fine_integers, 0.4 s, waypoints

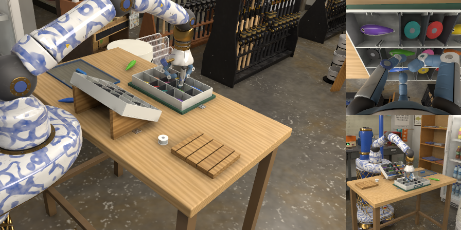R 669 3 48, 0 1 -100, 51 86 1, 9, tips 0 0 147, 16 10 108, -16 9 109. Base. Camera -218 -768 647, 63 56 -53, 69 -72 6
66932,308,4786,8224,30294,148,929,0,-12,14666,1645,953,10834,-1648,905,10864,0,0,0

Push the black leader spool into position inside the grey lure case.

66912,339,3794,8228,30290,154,945,0,-18,14631,1692,998,10811,-1658,907,10856,2,-6,-1
